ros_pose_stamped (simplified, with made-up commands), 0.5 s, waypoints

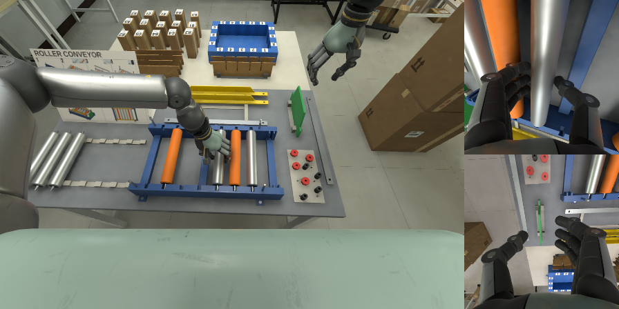R 607 -282 318, 1 0 -100, 0 100 0, 45, tips 0 -32 145, 23 31 146, 0 31 146, -23 31 146. L 466 51 68, -1 -28 -96, 3 96 -28, 38, tips 0 30 145, 23 -26 147, 0 -26 146, -23 -26 147. Base. Head 0 60. Camera 122 0 680, 50 0 -87, 0 -100 0
right_pose: {position: {x: 0.6072, y: -0.2824, z: 0.3176}, orientation: {x: 0.000, y: 1.000, z: 0.000, w: 0.003}}
right_gripper: {position: 0.0453}
right_thumb: {thumb_x: 0.0000, thumb_y: -0.0325, thumb_z: 0.1447}
right_index: {index_x: 0.0230, index_y: 0.0305, index_z: 0.1463}
right_middle: {middle_x: 0.0000, middle_y: 0.0305, middle_z: 0.1463}
right_ring: {ring_x: -0.0230, ring_y: 0.0306, ring_z: 0.1463}
left_pose: {position: {x: 0.4664, y: 0.0506, z: 0.0683}, orientation: {x: -0.014, y: -0.990, z: 0.139, w: 0.001}}
left_gripper: {position: 0.0385}
left_thumb: {thumb_x: 0.0000, thumb_y: 0.0297, thumb_z: 0.1452}
left_index: {index_x: 0.0230, index_y: -0.0264, index_z: 0.1469}
left_middle: {middle_x: 0.0000, middle_y: -0.0265, middle_z: 0.1465}
left_ring: {ring_x: -0.0230, ring_y: -0.0265, ring_z: 0.1466}
base: {forward: 0.0000, left: 0.0000, turn_left: 0.000}
head: {pan: 0.002, tilt: 1.047}

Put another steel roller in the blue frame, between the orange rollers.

right_pose: {position: {x: 0.6073, y: -0.2822, z: 0.3175}, orientation: {x: 0.000, y: 1.000, z: -0.001, w: 0.000}}
right_gripper: {position: 0.0445}
right_thumb: {thumb_x: 0.0000, thumb_y: -0.0323, thumb_z: 0.1445}
right_index: {index_x: 0.0230, index_y: 0.0304, index_z: 0.1461}
right_middle: {middle_x: 0.0000, middle_y: 0.0304, middle_z: 0.1461}
right_ring: {ring_x: -0.0230, ring_y: 0.0304, ring_z: 0.1461}
left_pose: {position: {x: 0.4656, y: 0.0497, z: 0.1049}, orientation: {x: -0.014, y: -0.991, z: 0.133, w: 0.002}}
left_gripper: {position: 0.0445}
left_thumb: {thumb_x: 0.0000, thumb_y: 0.0329, thumb_z: 0.1450}
left_index: {index_x: 0.0230, index_y: -0.0295, index_z: 0.1469}
left_middle: {middle_x: 0.0000, middle_y: -0.0290, middle_z: 0.1465}
left_ring: {ring_x: -0.0230, ring_y: -0.0299, ring_z: 0.1466}
base: {forward: 0.0003, left: -0.0006, turn_left: 0.000}
head: {pan: 0.011, tilt: 1.048}
